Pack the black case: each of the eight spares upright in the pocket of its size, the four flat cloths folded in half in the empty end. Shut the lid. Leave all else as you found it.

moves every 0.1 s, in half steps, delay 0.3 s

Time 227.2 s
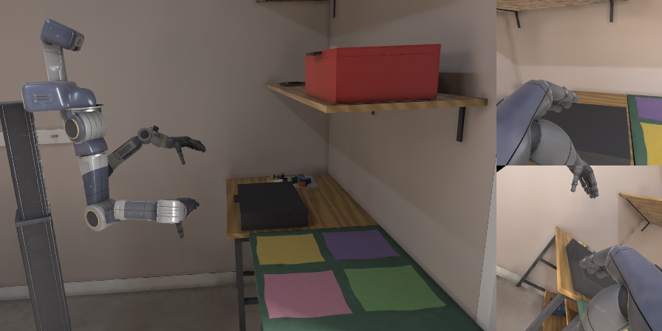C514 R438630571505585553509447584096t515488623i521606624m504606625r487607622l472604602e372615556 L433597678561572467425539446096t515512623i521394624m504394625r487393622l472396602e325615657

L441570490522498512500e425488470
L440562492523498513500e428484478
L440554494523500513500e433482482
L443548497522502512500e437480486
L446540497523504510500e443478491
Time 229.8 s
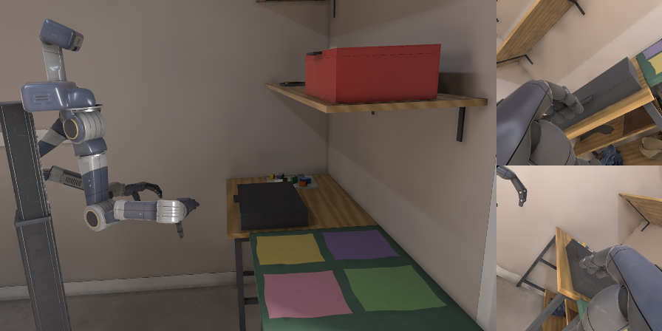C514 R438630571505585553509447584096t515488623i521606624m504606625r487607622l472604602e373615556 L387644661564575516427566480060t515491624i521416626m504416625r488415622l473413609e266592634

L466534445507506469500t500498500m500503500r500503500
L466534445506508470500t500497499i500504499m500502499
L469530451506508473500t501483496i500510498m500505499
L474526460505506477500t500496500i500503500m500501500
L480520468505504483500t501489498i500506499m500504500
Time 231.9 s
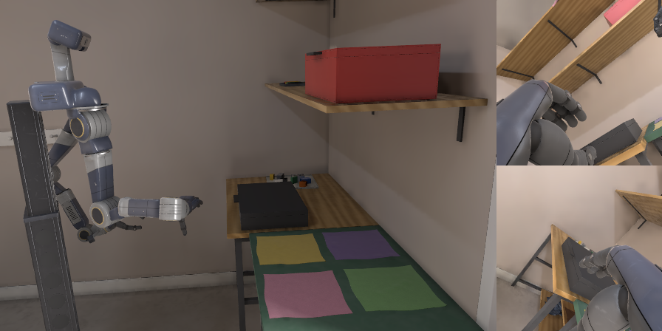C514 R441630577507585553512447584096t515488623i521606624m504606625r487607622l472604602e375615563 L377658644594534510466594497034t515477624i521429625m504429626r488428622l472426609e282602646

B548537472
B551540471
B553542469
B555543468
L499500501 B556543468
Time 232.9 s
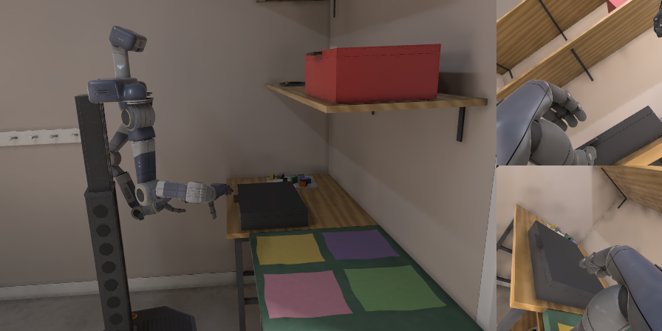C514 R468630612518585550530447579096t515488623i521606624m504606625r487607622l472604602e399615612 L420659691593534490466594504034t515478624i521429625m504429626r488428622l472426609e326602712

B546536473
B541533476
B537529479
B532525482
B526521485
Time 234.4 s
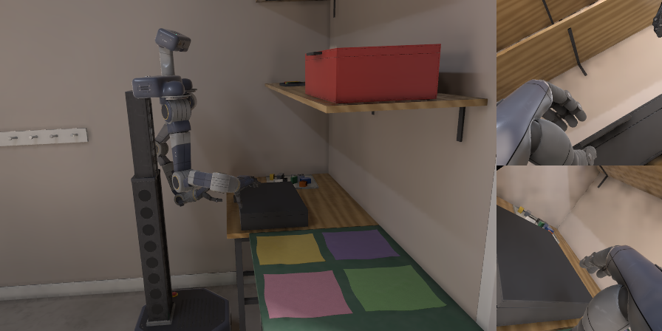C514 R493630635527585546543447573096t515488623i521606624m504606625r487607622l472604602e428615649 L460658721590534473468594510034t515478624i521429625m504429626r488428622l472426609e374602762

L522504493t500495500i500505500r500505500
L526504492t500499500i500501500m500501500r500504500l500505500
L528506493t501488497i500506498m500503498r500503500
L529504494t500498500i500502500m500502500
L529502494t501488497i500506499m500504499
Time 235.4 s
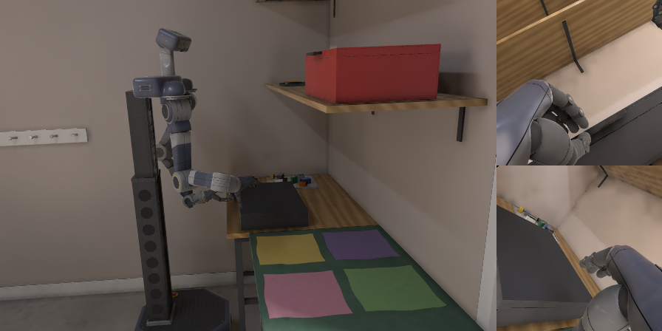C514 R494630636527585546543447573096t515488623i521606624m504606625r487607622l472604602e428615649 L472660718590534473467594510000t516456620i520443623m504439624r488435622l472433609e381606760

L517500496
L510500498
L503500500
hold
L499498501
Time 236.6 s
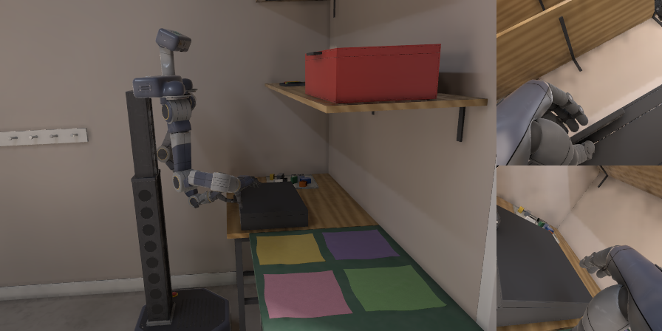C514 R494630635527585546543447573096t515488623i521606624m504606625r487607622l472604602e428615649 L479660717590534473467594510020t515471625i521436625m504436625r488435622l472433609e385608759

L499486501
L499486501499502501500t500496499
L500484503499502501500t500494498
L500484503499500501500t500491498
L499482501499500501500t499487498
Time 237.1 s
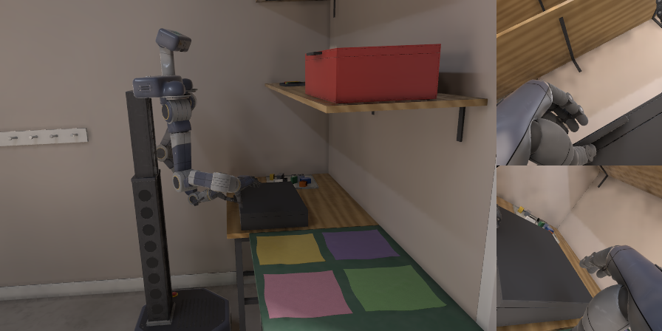C514 R494630635527585546543447573096t515488623i521606624m504606625r487607622l472604602e428615649 L479658716589535472466594510025t515476625i521436625m504436625r488435622l472433609e383607760

L499480501499502501500t499484497
L497482503500502503500t499481497
L497482503t500480496
L496484502500502503500t500479496
L496484502497502503500t501479495
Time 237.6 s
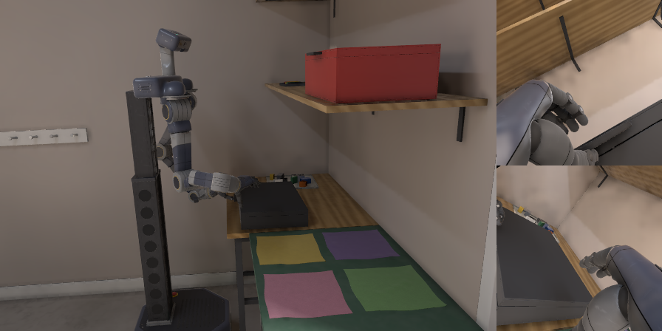C514 R494630635527585546543447573096t515488623i521606624m504606625r487607622l472604602e428615649 L480655716588537470464593509030t515481625i521436625m504436625r488435622l472433609e380606761

L496486502t501480495
L496496502500500503500t501492498
L499498501t501497499
Lt501500500
Lt501502500
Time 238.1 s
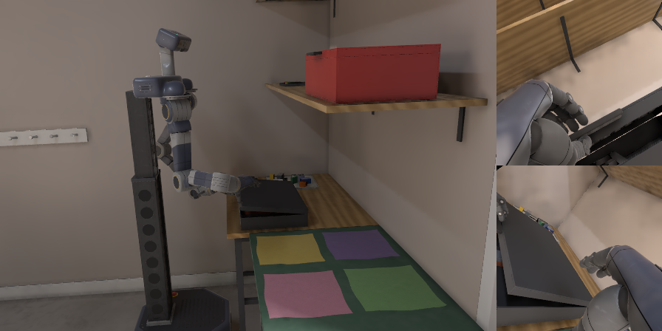C514 R494630635527585546543447573096t515488623i521606624m504606625r487607622l472604602e428615649 L480651716587538469463592509011t515462622i521436625m504436625r488435622l472433609e378604762

Lt500503501
L497498500t500503501
L499486501499502504500t500503501
L503472503497504506500
L506458503496504507500t501500500
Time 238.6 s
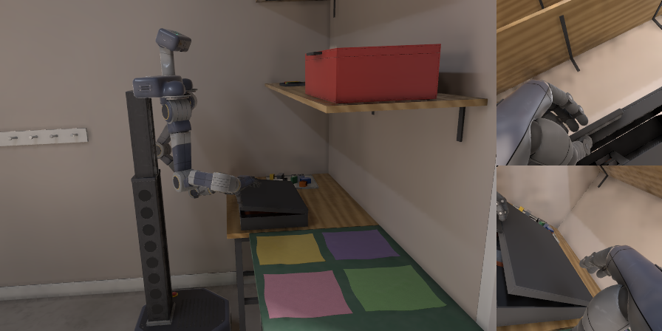C514 R494630636527585546543447573096t515488623i521606624m504606625r487607622l472604602e428615649 L480651717587539469462592509014t515465623i521436625m504436625r488435622l472433609e377604762

L510446504495504512500
L513440504495506512500
L516442503493506510500
L517444505492506512500
L520444505494504513500
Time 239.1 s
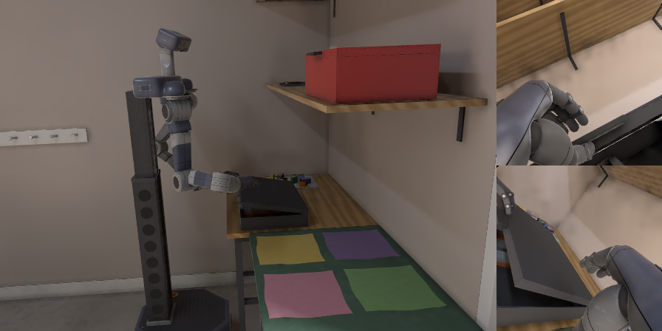C514 R494630635527585546543447573096t515488623i521606624m504606625r487607622l472604602e428615649 L481643717583544465456589508021t515472625i521436625m504436625r488435622l472433609e372600765

L523444505494504513500t500496499
L526446504492504512500
L526448504492504512500
L527448506492504512500t500496499
L530448506492504512500t500496499
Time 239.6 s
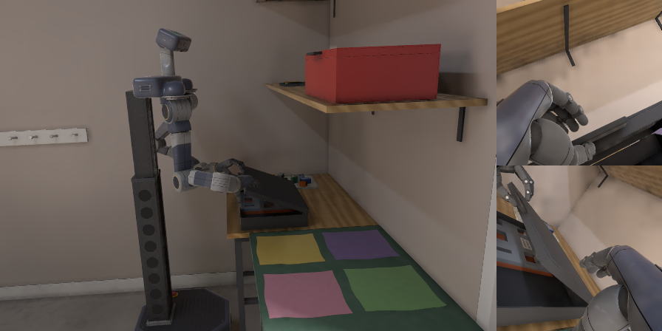C514 R494630635527585546543447573096t515488623i521606624m504606625r487607622l472604602e428615649 L487628717575551458446584505021t515472625i521436625m504436625r488435622l472433609e370597770

L533450505491502510500
L534452507491502510500t500496499
L536454505492502512500
L538456505492502512500
L540456507492500512500
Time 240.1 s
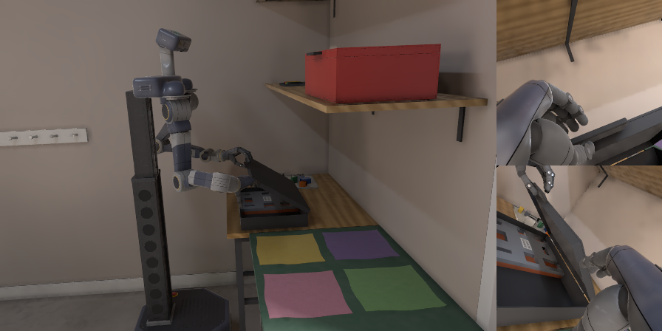C514 R494630636527585546543447573096t515488623i521606624m504606625r487607622l472604602e428615649 L495614718567556451437577501020t515471624i521436625m504436625r488435622l472433609e375600776

L541458508492500512500
L543460506492500512500
L543462506492500512500
L544464508492500512500
L547466508489500512500
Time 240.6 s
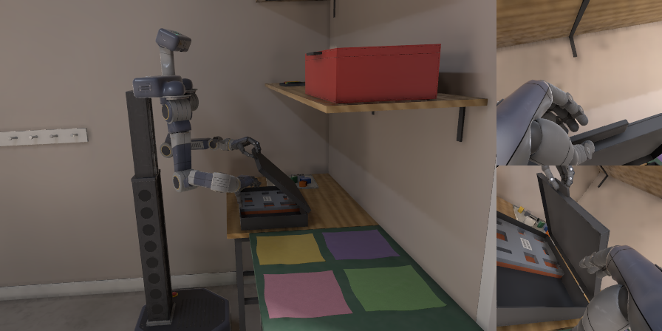C514 R494630636527585546543447573096t515488623i521606624m504606625r487607622l472604602e428615649 L506603719560559446428569497019t515470624i521436625m504436625r488435622l472433609e389606781

L548468506489498512500
L548470506492498512500t500498500
L550472507492498512500
L550472507491498513500
L551476509491496513500
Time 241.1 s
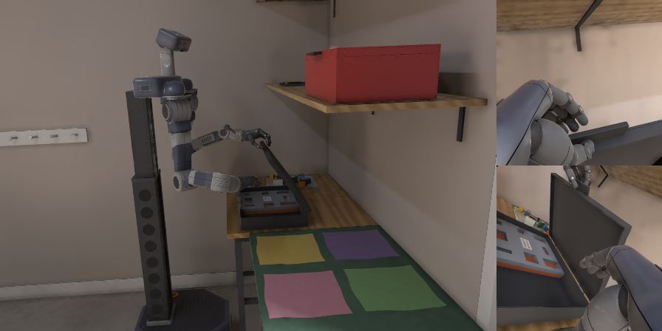C514 R494630636527585546543447573096t515488623i521606624m504606625r487607622l472604602e428615649 L519594720552561440420560491019t515470624i521436625m504436625r488435622l472433609e405614772

L553478507491496513500t500499500
L553480507491496513500
L553482507491496513500
L553484507492496512500
L548486506492496512500t500500499
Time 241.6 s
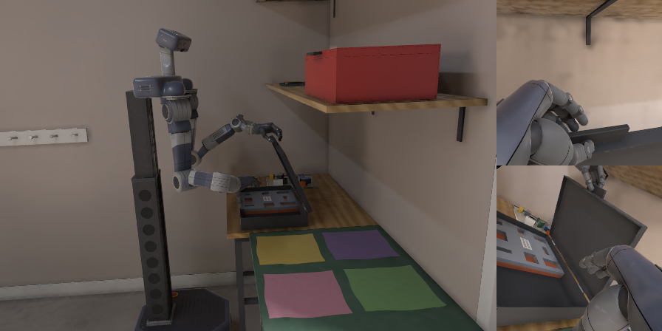C514 R494630635527585546543447573096t515488623i521606624m504606625r487607622l472604602e428615649 L533587721546561436414548485019t515469624i521436625m504436625r488435622l472433609e424614746

L541490505493496510500
L530492506496496507500
L520494505497498506500
L510496504497498503500
Lt500500501
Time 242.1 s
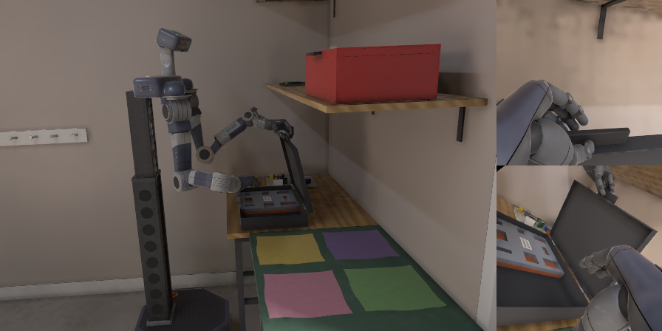C514 R494630635527585546543447573096t515488623i521606624m504606625r487607622l472604602e428615649 L547583722540561432409536479019t515470624i521436625m504436625r488435622l472433609e442607734

hold
hold
hold
hold
hold
L494500503
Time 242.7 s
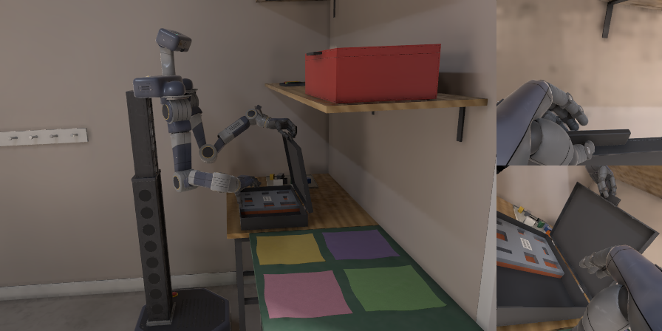C514 R494630635527585546543447573096t515488623i521606624m504606625r487607622l472604602e428615649 L550583722540561432409533477020t515471625i521436625m504436625r488435622l472433609e445605732

hold
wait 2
L509496502499500501500
L520496505497498506500
L531496504496496507500
L538496505495496509500e539472481
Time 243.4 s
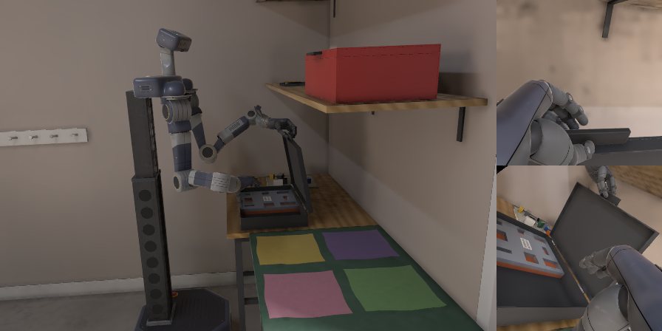C514 R494630635527585546543447573096t515488623i521606624m504606625r487607622l472604602e428615649 L550583722540561432409533477019t515470625i521436625m504436625r488435622l472433609e445605732

L541496505493496510500
L543498506493496510500
L543498506493494510500
L540500507495494509500
L540502507496494510500
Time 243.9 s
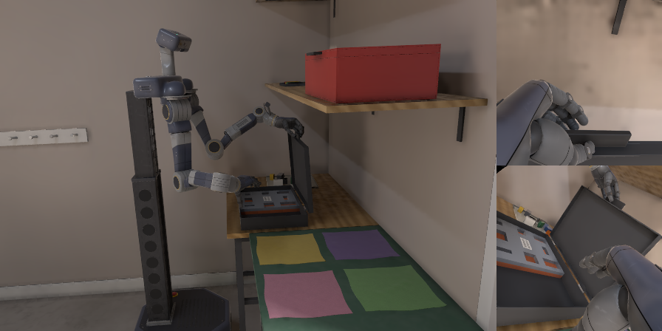C514 R494630635527585546543447573096t515488623i521606624m504606625r487607622l472604602e428616649 L560582723537561430407524473020t515471625i521436625m504436625r488435622l472433609e454599729

L540502507495494512500
L537502504495494509500
L531504504496494507500
L521504503497496506500
L513502504499498504500
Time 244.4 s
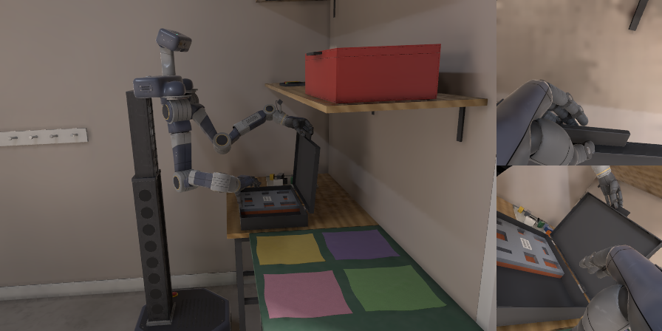C514 R494630635527585546543447573096t515488623i521606624m504606625r487607622l472604602e428616649 L572583724534561429406513467020t515471625i521436625m504436625r488435622l472433610e464591728

L506500503499498501500
hold
hold
Ll500501499
Lt500504499i500496500m500496500r500496500l500497499
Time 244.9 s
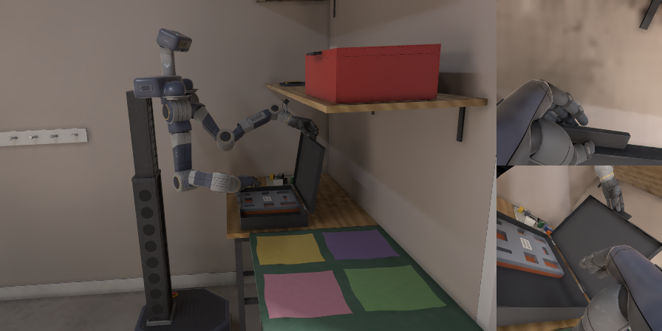C514 R494630635527585546543447573096t515488623i521606624m504606625r487607622l472604602e428616649 L577584724533561428407509464020t515471625i521436625m504436625r488435622l472433609e468587729

L497498503499500501500t500512499i500488500m500488500r500488500l500490500
L502498504t500520500i500480500m500480500r500485500l500478500
L504500504t500525500i500475500m500479500r500480501l500476498
L503500503500498503500t500522500i500479500m500479500r500478500l500481496
L503500503l500491497
L501500501
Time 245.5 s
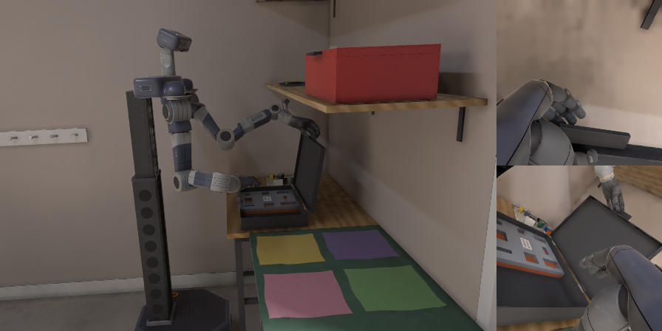C514 R494630635527585546543447573096t515488623i521606624m504606625r487607622l472604602e428616649 L578584724533561428407508464049t515485624i521420625m504421625r488423622l472416610e468587729

L503500503
L503498503499500501500
L503498503499498501500
L503500503499498501500
L501502501
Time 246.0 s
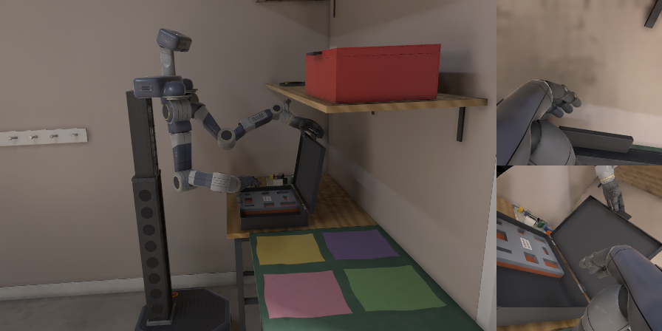C514 R494630635527585546543447573096t515488623i521606624m504606625r487607622l472604602e428616649 L579584725532562428407507464084t515503624i521404625m504404625r488403622l472403606e469586729

L503500503
L503500503499498501500
L503500503
L503500503
L503500503500500503500
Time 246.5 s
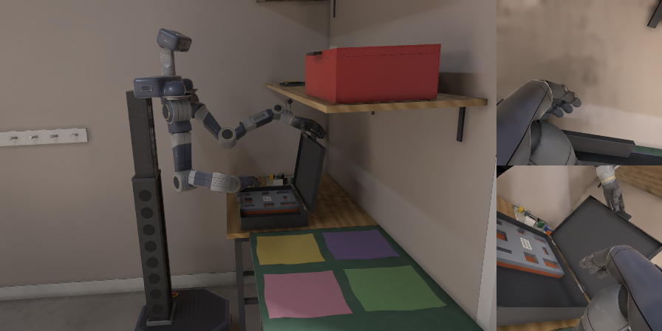C514 R494630635527585546543447573096t515488623i521606624m504606625r487607622l472604602e428616649 L581585725532561428407505463084t515503624i521404625m504404625r488403622l472403606e471585729

L503500503
L503498503499498501500
L503500503
L501500501499500501500
L502500504
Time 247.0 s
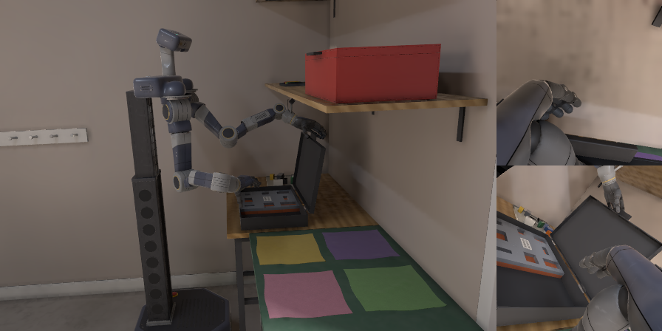C514 R494630635527585546543447573096t515488623i521606624m504606625r487607622l472604602e428616649 L582585725532562428408503462084t515503624i521404625m504404625r488403622l472403606e472584730

L502500504
L500500503500498500500
L499498501
hold
hold
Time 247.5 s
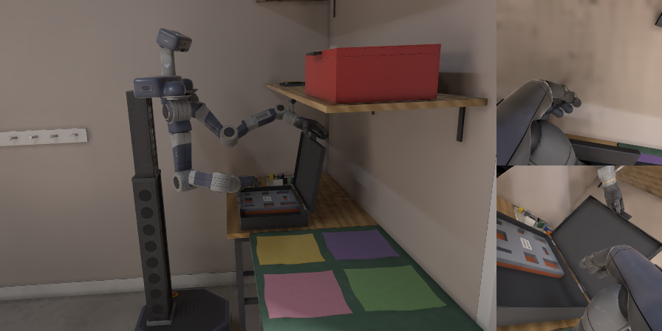C514 R494630635527585546543447573096t515488623i521606624m504606625r487607622l472604602e428616649 L583586725531562428408502461084t515503624i521404625m504404625r488403622l472403606e473583730

hold
L497494503500504494500
L495488506501508487500
L491484510502512480500
L488482513500516476500e496510510
L484484518500518473500
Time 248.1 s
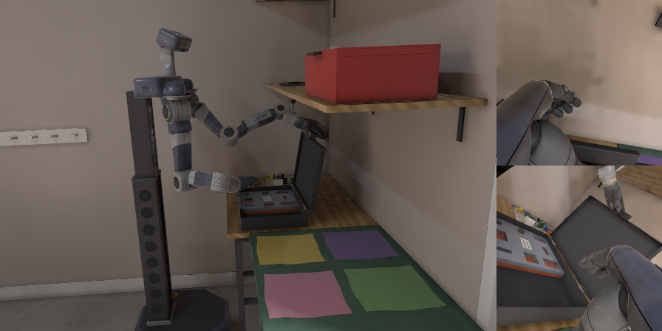C514 R494630635527585546543447573096t515488623i521606624m504606625r487607622l472604602e428616649 L584585725532561428408503462084t515503624i521404625m504404625r488403622l472403606e473583730

L483486519500518473500
L478488521502516474500
L477488522503516473500
L469492526506518476500
L460492532509518476500
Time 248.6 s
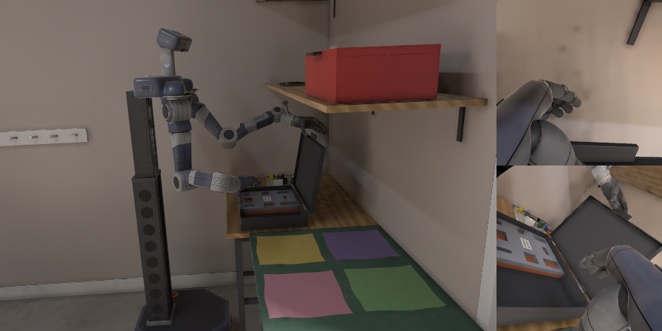C514 R494630635527585546543447573096t515488623i521606624m504606625r487607622l472604602e428615649 L581581728534555424406524475084t515503624i521404625m504404625r488403622l472403606e471587734

L454492533510516474500
L451494534512516475500
L450496528516514482500
L449500524522510485500
L447502520526508486500
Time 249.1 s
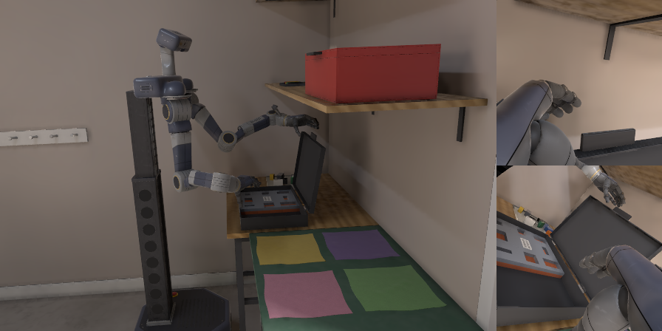C514 R494630635527585546543447573096t515488623i521606624m504606625r487607622l472604602e428615649 L572579735535552422412548492084t515503624i521404625m504404625r488403622l472403606e469592739

L447506520528508487500
L446508518526508489500e482516508
L444512517526508489500
L443514516528508487500
L443516516528508487500
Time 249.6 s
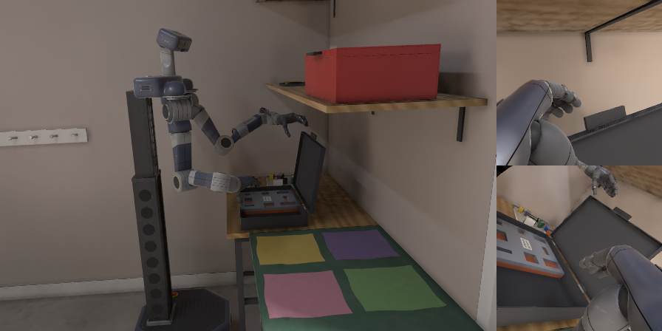C514 R494630635527585546543447573096t515488623i521606624m504606625r487607622l472604602e428615649 L559579742536562431421560512084t515503624i521404625m504404625r488403622l472403606e464598744

L444518511526508489500
L445520510526506489500
L445518510526506492500
L448518507525504499500
L451520507522500509500
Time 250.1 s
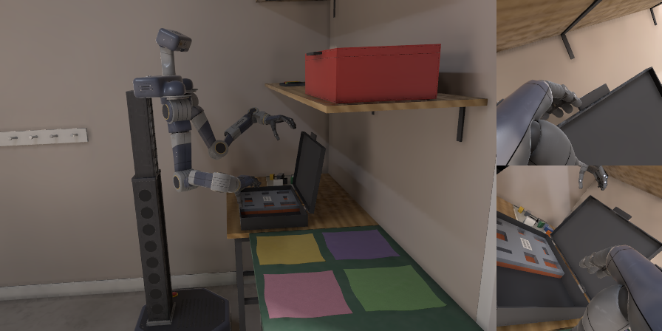C514 R494630636527585546543447573096t515488623i521606624m504606625r487607622l472604602e428615649 L544584747540574446430563533084t515503624i521404625m504404625r488403622l472403606e456604746

L454522507518494519500
L454524507518492525500
L452526505518492525500
L454528507518492525500
L455530505517492526500
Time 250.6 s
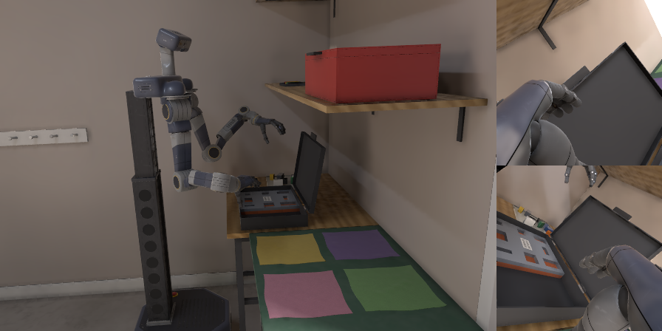C514 R494630636527585546543447573096t515488623i521606624m504606625r487607622l472604602e428615649 L530590749537585463428551547084t515503624i521404625m504404625r488403622l472403606e447609748

L456534504517492526500
L456536504517492523500e481506497
L456538504518492525500
L456538501518492525500
L456540501518492525500
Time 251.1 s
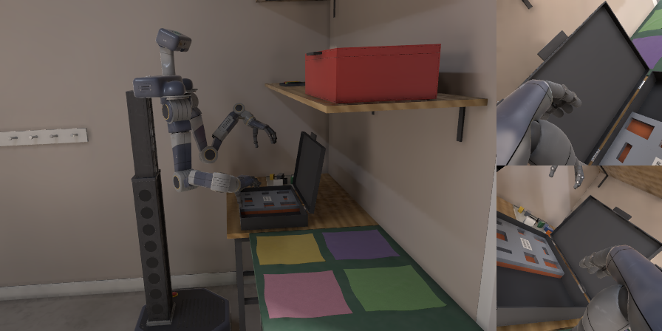C514 R494630636527585546543447573096t515488623i521606624m504606625r487607622l472604602e428615649 L518599751517597481415525547084t515503624i521404625m504404625r488403622l472403606e442611749

L458542502517492523500
L463540499515492522500
L469536499514494518500
L476528500511496515500
L482520499506496511500
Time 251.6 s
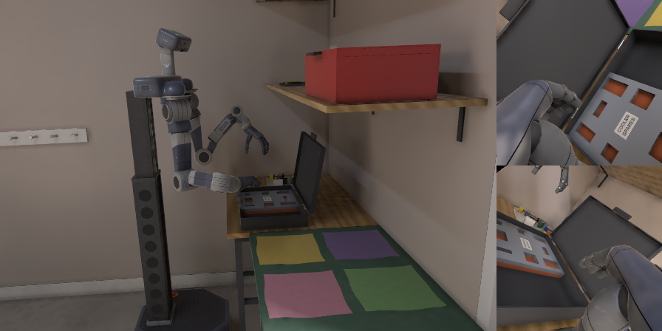C514 R494630635527585546543447573096t515488623i521606624m504606625r487607622l472604602e428615649 L505611752496600498409497542084t515503624i521404625m504404625r488403622l472403606e435613750

L490508499503498506500
L496502502
hold
hold
hold
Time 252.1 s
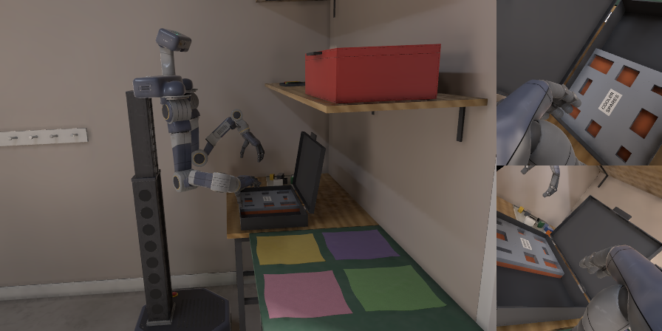C514 R494630635527585546543447573096t515488623i521606624m504606625r487607622l472604602e428615649 L499617752483598506409482537084t515503624i521404625m504404625r488403622l472403606e431614751

B503507496
B509518489
B517531481
B523541475
B526548471
B528551469
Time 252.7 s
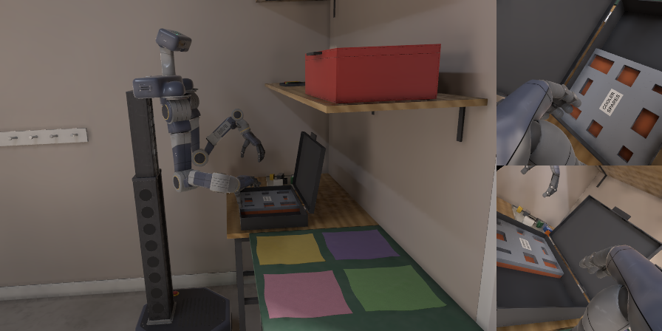C514 R494630636528584546544446572096t515488623i521606624m504606625r487607622l472604602e428615652 L501617753484598507409482538084t515503624i521404625m504404625r488403622l472403606e433614754

B528551469
B526548471
B522541475
B517531481
B511519488
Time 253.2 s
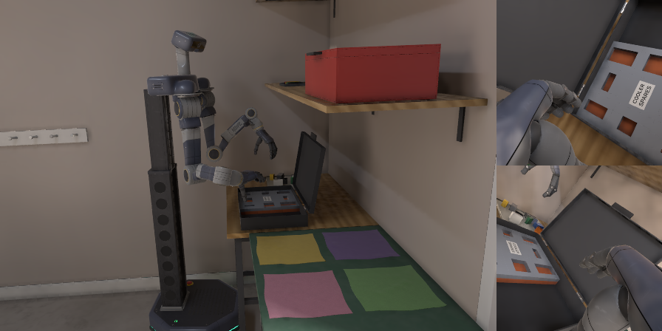C514 R500630655532585542552447567096t515488623i521606624m504606625r487607622l472604602e436615676 L520618770484598508414482548084t515503624i521404625m504404625r488403622l472403606e451614776

hold
hold
hold
hold
hold
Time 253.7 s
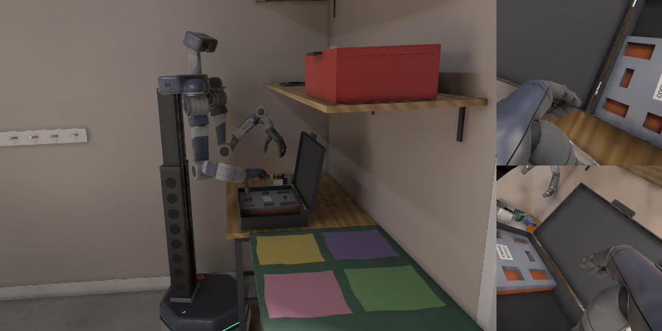C514 R504630664534585540556447564096t515488623i521606624m504606625r487607622l472604602e441615689 L531618778485598509417482553084t515503624i521404625m504404625r488403622l472403606e463614788

hold
hold
hold
hold
hold
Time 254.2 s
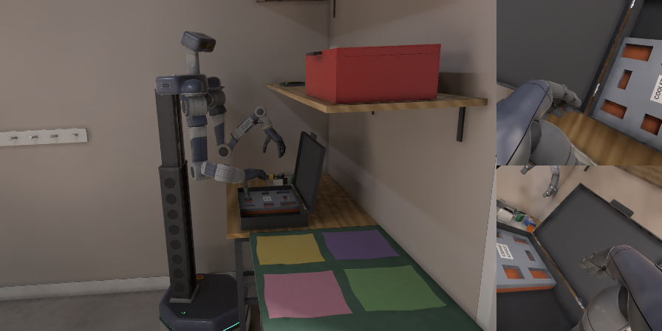C514 R503630663535585540556447564096t515488623i521606624m504606625r487607622l472604602e441615688 L530617776485598509417482553084t515503624i521404625m504404625r488403622l472403606e463614788

hold
Lt500501500i500498500m500499500r500502500
Lt500504500i501495500m501496500r500522497l501509503
Lt500507499i502493499m502493500r501549478l504535501
Lt500508499i502494499m502491500r502550458l507556480
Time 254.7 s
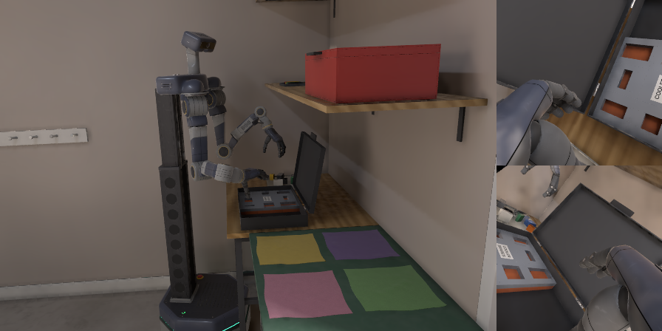C514 R503630662535585540556447564096t515488623i521606624m504606625r487607622l472604602e441615688 L530617776485598509417482553084t515503624i521404625m504404625r488403622l472403606e463614788

Li501495499r502533453l506547455
Lr502510469l503522456
Ll500501475
Ll500497492
L497500506t500491502i500505502m500505500r500500496l500499496
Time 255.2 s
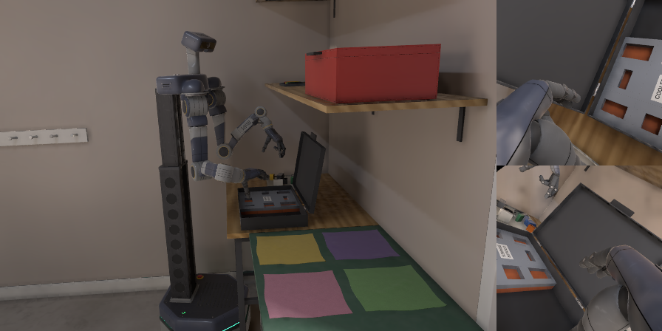C514 R503630663535585540556447564096t515488623i521606624m504606625r487607622l472604602e441615688 L530617776485598509417482553096t515512623i523395624m506395625r489459583l479460588e463614788

L497502521499496499500t500484501i500512501m500512500
L498504541500492497500t500485501m500512500
L499508561498486496500t500489500i500511500m500512500
L498512574497484494500t500496500i500511500m500512500
L497514578497484494500t500495500i500505500m500505500
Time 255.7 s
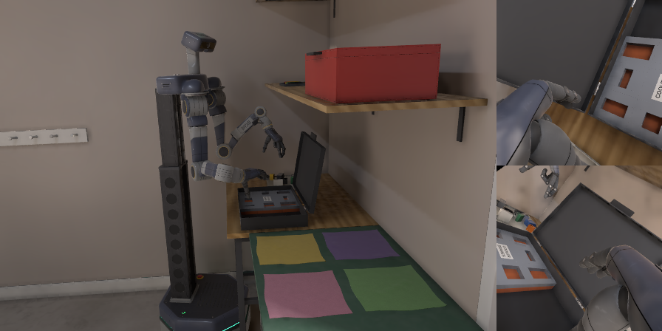C514 R503630663535585540556447564096t515488623i521606624m504606625r487607622l472604602e441615688 L530617778485599509416483552090t515504625i523399626m506399625r490460567l479460560e462614788

L497516578498484496500i500504500m500505500
L498518577500484494500t500495500r500499499
L499518575500484494500t501481499i500509500m500510499r500500498l500500498
L499518575498482496500t500493500i500503500m500504500r500500499l501500500
L499520575498482496500t500504500i501500500m500499500
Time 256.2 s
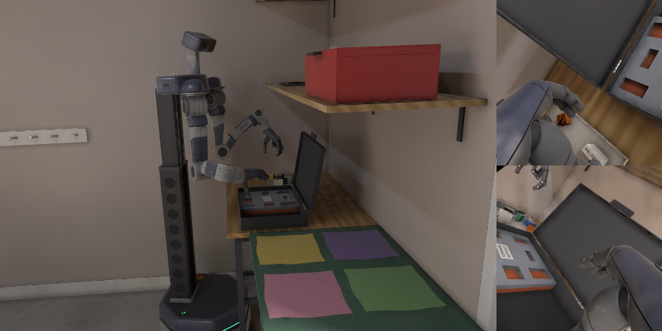C514 R503630663535585540556447564096t515488623i521606624m504606625r487607622l472604602e441615688 L530621797488599505409487540064t515492625i523413626m506413625r490460567l479461560e457615792

L498522574500482494500r500500501l500500501
L499522572500482494500i500498500
L501526574500482494500
L502526572500482494500
L502528572501480496500
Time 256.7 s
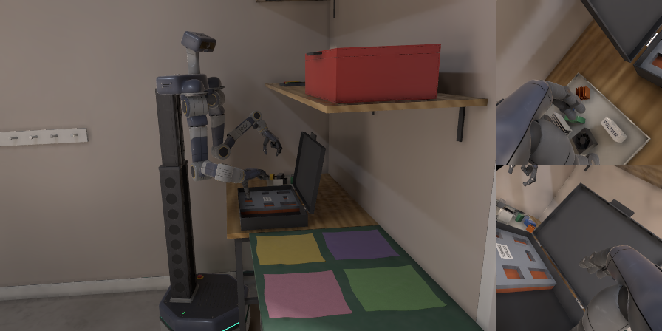C514 R503630663535585540556447564096t515488623i521606624m504606625r487607622l472604602e441615688 L531627817492600502403492525056t515488625i524416626m506417625r490460566l479461559e456615793

L502528569501480496500
L502526561500484497500
L501524552500486497500
L501518541500488497500
L500512527500492497500
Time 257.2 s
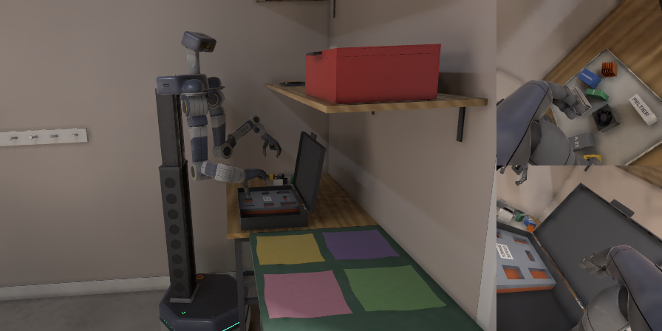C514 R503630663535585540556447564096t515488623i521606624m504606625r487607622l472604602e441615688 L532634837496600500400496507060t515491625i523416626m506416625r490460566l478461560e459615793

L498506511
hold
L497498500
hold
hold
